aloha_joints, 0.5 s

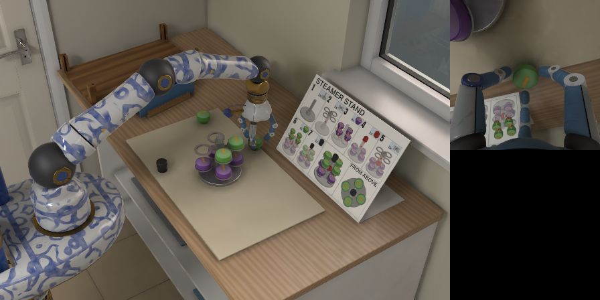R joints -4 61 -10 50 9 70 -44, 688 2 45, 0 0 -100, 76 65 0, 53, tips 0 -34 146, 30 18 146, -31 17 146. Torso joints 509. Camera -224 -1160 1192, 44 64 -63, 82 -57 0
[-0.072, 1.063, -0.169, 0.870, 0.159, 1.216, -0.773, 0.38, 0.000, -0.034, 0.146, 0.030, 0.018, 0.146, -0.031, 0.017, 0.146, 0.509]

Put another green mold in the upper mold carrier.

[-0.073, 1.071, -0.168, 0.872, 0.159, 1.206, -0.773, 0.34, 0.000, -0.032, 0.146, 0.027, 0.016, 0.146, -0.028, 0.016, 0.146, 0.509]
